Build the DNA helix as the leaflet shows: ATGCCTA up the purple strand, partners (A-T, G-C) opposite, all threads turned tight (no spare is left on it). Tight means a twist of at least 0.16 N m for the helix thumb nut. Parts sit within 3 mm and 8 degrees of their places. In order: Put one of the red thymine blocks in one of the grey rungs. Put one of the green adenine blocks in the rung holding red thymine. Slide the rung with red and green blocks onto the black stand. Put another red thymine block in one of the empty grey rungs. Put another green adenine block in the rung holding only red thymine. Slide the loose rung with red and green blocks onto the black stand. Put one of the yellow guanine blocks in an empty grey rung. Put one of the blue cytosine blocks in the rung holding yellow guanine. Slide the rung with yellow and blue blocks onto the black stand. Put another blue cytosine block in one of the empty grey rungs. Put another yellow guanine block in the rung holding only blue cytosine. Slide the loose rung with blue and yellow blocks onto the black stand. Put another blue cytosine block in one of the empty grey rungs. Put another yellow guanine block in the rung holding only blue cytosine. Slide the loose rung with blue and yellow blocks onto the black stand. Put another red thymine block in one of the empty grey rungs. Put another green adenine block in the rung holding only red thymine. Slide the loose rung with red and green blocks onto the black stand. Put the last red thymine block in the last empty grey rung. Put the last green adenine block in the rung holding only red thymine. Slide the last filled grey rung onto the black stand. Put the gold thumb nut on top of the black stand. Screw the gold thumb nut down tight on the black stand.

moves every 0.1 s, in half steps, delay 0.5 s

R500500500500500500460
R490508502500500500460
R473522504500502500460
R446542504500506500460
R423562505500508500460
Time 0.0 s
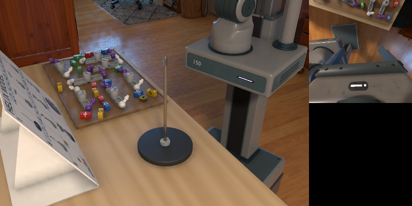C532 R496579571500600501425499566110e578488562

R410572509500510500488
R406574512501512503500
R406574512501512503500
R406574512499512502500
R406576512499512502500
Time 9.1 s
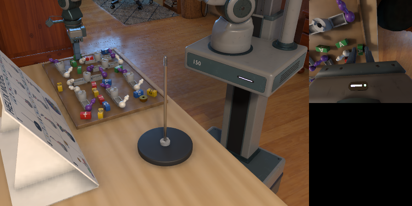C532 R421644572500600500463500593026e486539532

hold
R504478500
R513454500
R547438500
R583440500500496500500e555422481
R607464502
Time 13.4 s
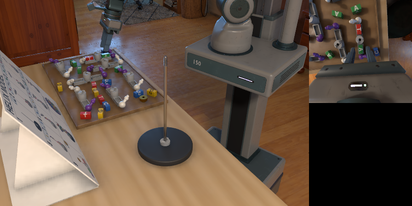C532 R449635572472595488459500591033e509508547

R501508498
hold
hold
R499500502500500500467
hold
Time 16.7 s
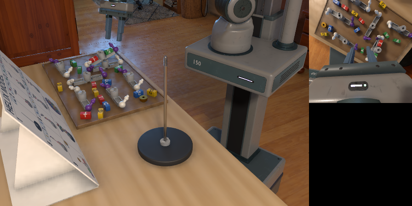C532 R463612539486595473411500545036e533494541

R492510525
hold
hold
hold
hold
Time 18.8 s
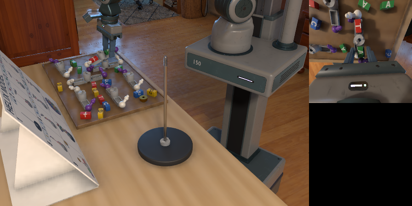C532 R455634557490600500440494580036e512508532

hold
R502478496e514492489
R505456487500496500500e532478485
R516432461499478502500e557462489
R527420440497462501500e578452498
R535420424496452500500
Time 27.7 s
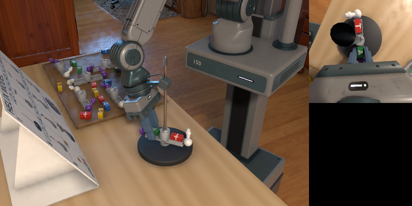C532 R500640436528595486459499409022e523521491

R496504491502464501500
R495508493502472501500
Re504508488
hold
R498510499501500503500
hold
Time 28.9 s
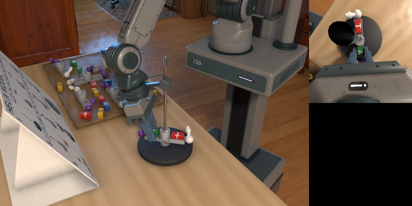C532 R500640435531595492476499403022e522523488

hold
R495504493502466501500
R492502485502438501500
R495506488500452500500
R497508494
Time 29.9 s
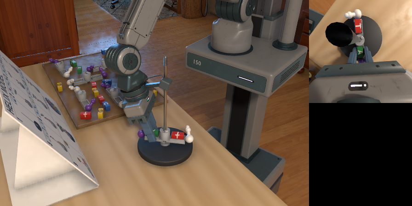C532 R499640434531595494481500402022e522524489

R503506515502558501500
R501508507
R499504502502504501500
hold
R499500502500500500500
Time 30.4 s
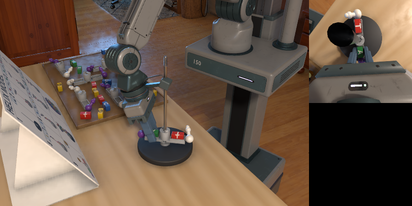C532 R500640435530595490471499404022e523523489

hold
R499500502500500500511
hold
hold
hold
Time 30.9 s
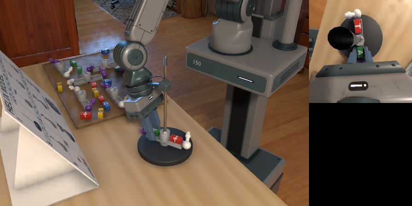C532 R500641437526595484447500415022e525520491

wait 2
R498476499
R494452503500500500493
R475432526
R453428552502502501500
R431448577503510504500
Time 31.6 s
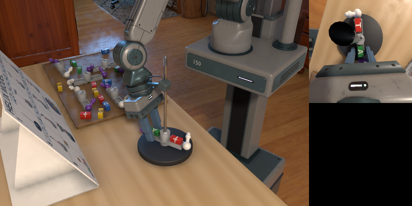C532 R500641437526595484448500415033e525520491

R420474589505518507500e493478539
R413496597510528512500e496486525
R413506599514538516500
R415514602519544516500
R413518601519546516500
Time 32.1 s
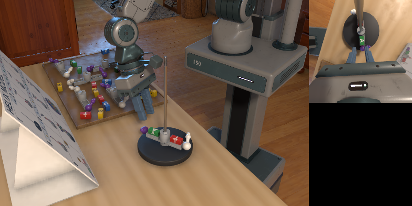C532 R493627444525596484446499416026e527513498

R418528597519542515500
R426534590519536512500
R445532566512524506500e477526484
R467526542507512504500e481522488
R486514518
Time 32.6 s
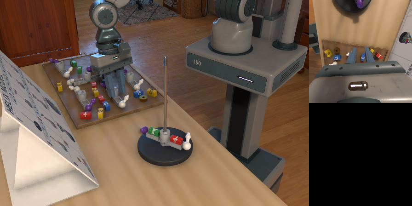C532 R470627471508599490422500437026e525509505

hold
R500500500
hold
hold
R501518498
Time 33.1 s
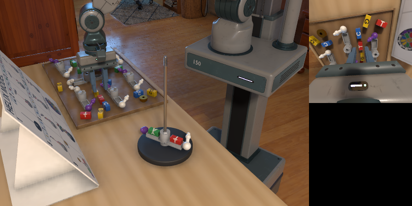C532 R456635489500600500410500457026e519514503

R503536499
R501540498
R501532498500502500500
R500522500
R500514500500500500500
hold
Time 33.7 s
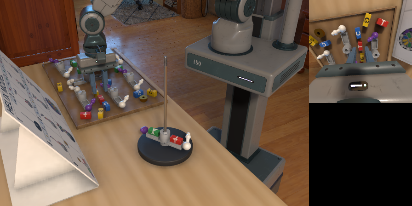C532 R456637489500600500410500457026e518516502

hold
R500500500500500500474
hold
hold
hold
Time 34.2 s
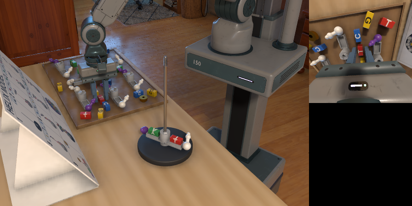C532 R456644489500600500410500457026e515520501

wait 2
R496482507500502500500
R488462514500510500500
R471454534500538500500
R456458554500568500500
R448466565500584500500e492506503
R450474566500588500500e486514497
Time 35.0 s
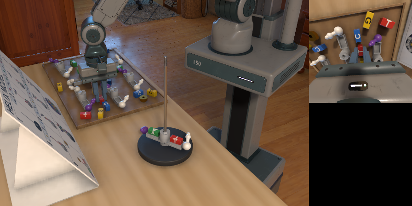C532 R456644489500600500410500457014e515520501

R453482561500588500500e479518496
R453486559500588500500
R453490559500590500500
R454492557500590500500
R455494556500590500500
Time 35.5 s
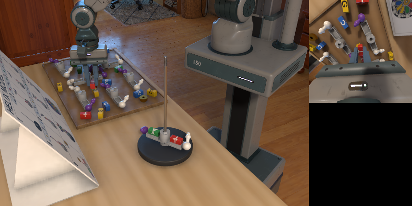C532 R447634500500600501400500500014e515517504

R455494556500590500500e470536498
R455496556500590500500e469540499
R454496557500590500500e465540507
R453498559500590500500e462542512
R452500558500588500500e459544517
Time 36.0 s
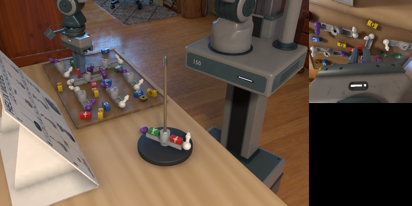C532 R435630516500600501433500574014e508523503

R451504560502588501500e458548523
R448504565501588503500e455550531
R445510566499586502500
R446514564499578502500
R460518551500552500500
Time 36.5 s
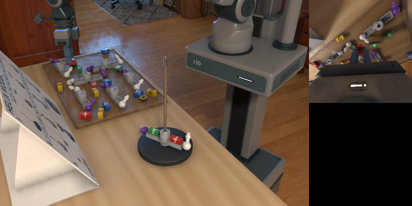C532 R423629532501600500511500599014e499534505

R474518534500526500500
R487510516
hold
hold
R501500498
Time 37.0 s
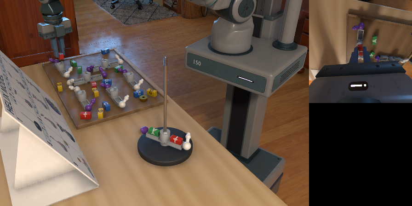C532 R409631549500600500579499562014e487548514

hold
R500500500
hold
hold
R499520502500502500500
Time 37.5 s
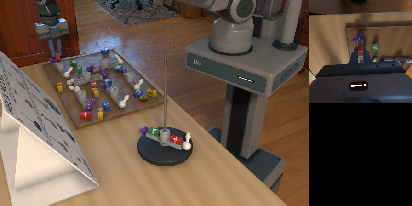C532 R405633554500600500585499552014e484552519

R498538504
R498540504
R501530503
R502520501501500503500
R500512500
R500506500
hold
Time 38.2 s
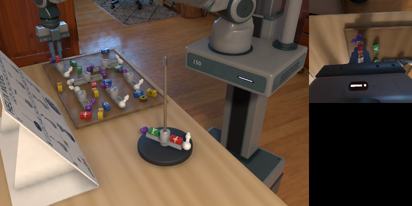C532 R405638554501600500586499551014e483554519

hold
R500500500500500500512
hold
hold
hold
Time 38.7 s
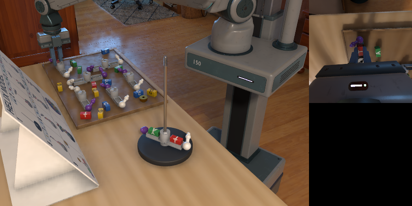C532 R405643554499600501586500552014e482556519

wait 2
R502478501e503494495
R510458503500498500500
R540454510500490500500
R568464517500480500500
R565484518500482500500
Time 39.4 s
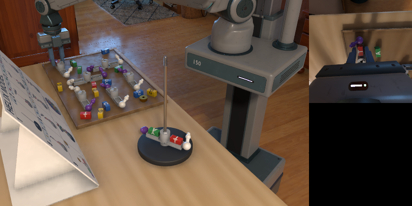C532 R405643554499600501586500552026e482556519

R545504512501490498500
R522510505
R508504502501498498500
R502500501
hold
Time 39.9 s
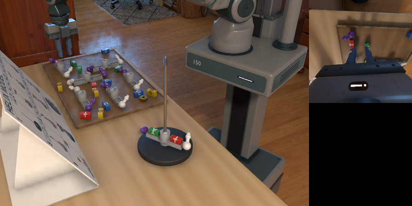C532 R415634557499600501580500559026e487546515

hold
hold
R500516500
R500534500498500499500
R500538500
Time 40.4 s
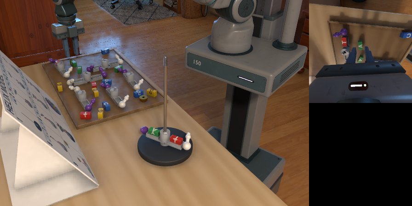C532 R419635558500600501579499562026e489543514

R499532502499498502500
R500522500
R500512500500500500500e498512495
R500504500
hold
hold
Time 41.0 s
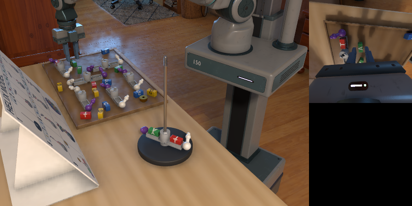C532 R419641558501600500579499562026e488546514

R500500500500500500474
R500502500
hold
hold
hold
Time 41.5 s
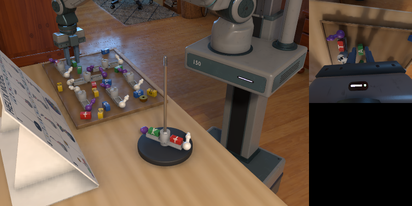C532 R419644558500600500578500562026e487548514

hold
R500482500
R500462496
R494440477500506500500
R489434456500512500500
R483458433500514500500
R482490423500514500500
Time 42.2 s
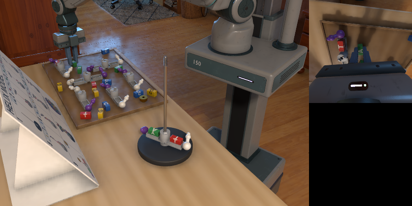C532 R419644558500600500578500562014e487548514

R483510437500510500500
R490510459e499518481
R496506482498502499500
R499504493
hold
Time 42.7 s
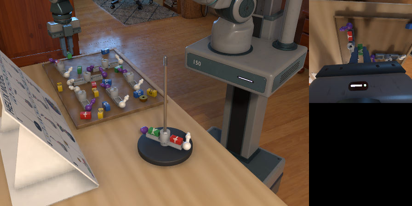C532 R417631549500600500582500557014e491542510

hold
hold
R499520502
R499538502502500501500
R499540502
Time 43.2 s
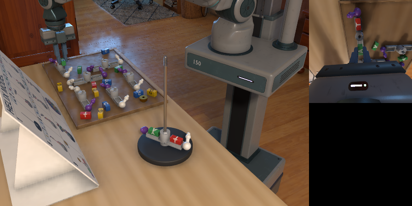C532 R414633539501600500585499552014e491546506

R500530500
R500520500
R500514500
hold
hold
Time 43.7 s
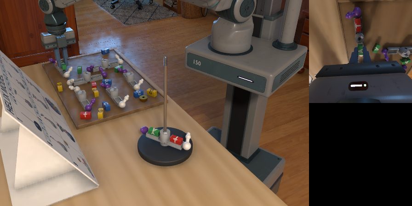C532 R414638540500600500585499552014e491548506

hold
R500500500500500500512
hold
hold
hold
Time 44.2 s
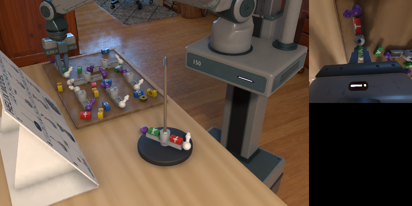C532 R414642540500600500585500552014e490550506

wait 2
R502486496502500501500
R502472496506500505500
R500470500524500515500
R498474504538500522507e548504421
R499480502536498521500
R498484504526498516500
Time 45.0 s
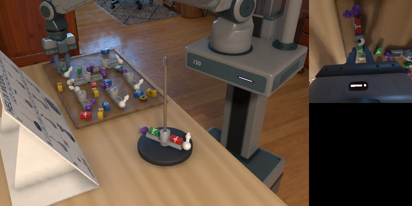C532 R414642540500600500585500552026e490551506

R497492505
R499498502504500502500
hold
hold
hold
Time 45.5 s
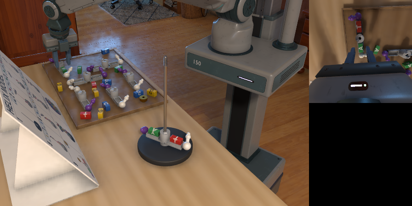C532 R414636539487597522585499553033e498549493

R500522500500502500500
R500542500
R499546502
R499536502
R500524500
R501514498
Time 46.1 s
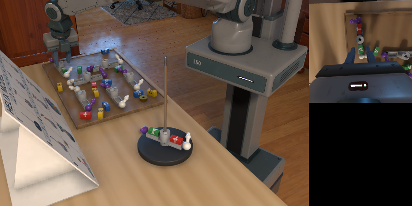C532 R414635540484595527585499553033e500550490

R501506498
R500502500
R500500500500500500467
hold
R500502500
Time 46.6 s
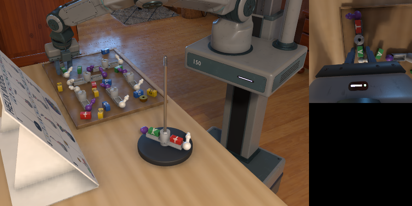C532 R414644540484595527585499552033e498555490

hold
hold
hold
R504478497
R510454489500498500500
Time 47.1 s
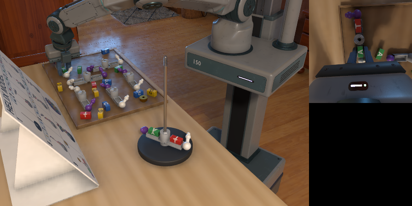C532 R414645540484595527585499552022e498555490

R530426473502490501500e545450474
R551412454502484501500e569432464
R565412439500480500500e585424463
R571420433500476500500
R574428431503474499500
R579432426501474498500
R582438425500472500500
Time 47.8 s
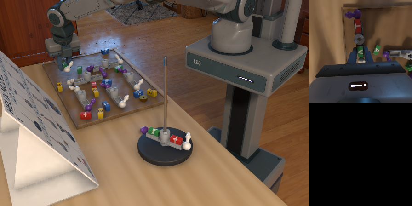C532 R416636538483595527584499555022e503549488

R582440425500472500500e608444491
R583442424503472499500
R584444422503470499500
R584448422500470500500
R585450423500470500500e604464520
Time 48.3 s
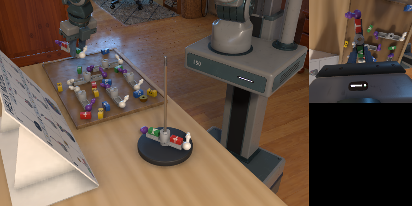C532 R435615519477595523569500572022e528528480

R584450420500470500500e602472521
R585452418500470500500
R587454419500470500500
R587456419501472498500
R587458419502472501500
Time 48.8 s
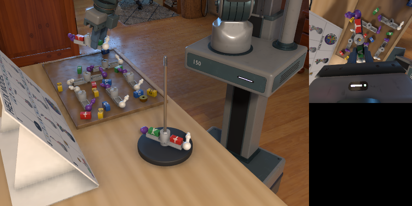C532 R457600498471594516547500588022e557514481

R586460416502472501500e574498527
R588464417500474500500e567502523
R588468417500476500500
R587474419500480500500
R584480424500482500500
